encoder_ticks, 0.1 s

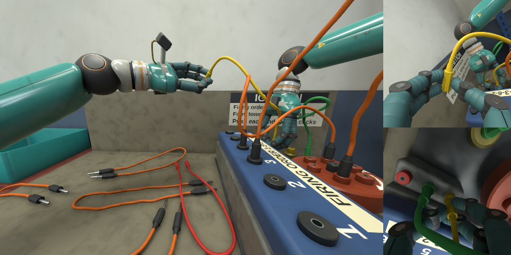R joints 93 65 -84 78 -70 78 4, 539 -267 935, -7 18 -98, -90 -43 -2, 0, tips 0 -6 142, 12 14 146, -12 -2 144. L joints 56 29 -27 99 86 -32 24, 559 -69 1120, 38 -92 4, -74 -33 -59, 8, tips 0 13 145, 12 -11 147, -12 -14 146. Torso joints 470. Base. Head -4 13. Camera 200 -7 1072, 97 -7 -23, -7 -100 0
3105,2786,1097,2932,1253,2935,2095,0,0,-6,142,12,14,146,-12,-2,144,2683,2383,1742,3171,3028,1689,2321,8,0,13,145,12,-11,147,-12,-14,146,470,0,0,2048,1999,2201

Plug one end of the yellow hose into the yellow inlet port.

3099,2781,1098,2928,1253,2927,2091,0,0,16,129,12,-11,135,-12,-18,134,2684,2381,1742,3167,3032,1689,2316,0,0,3,141,12,-1,143,-12,-5,143,470,0,0,2048,1999,2201
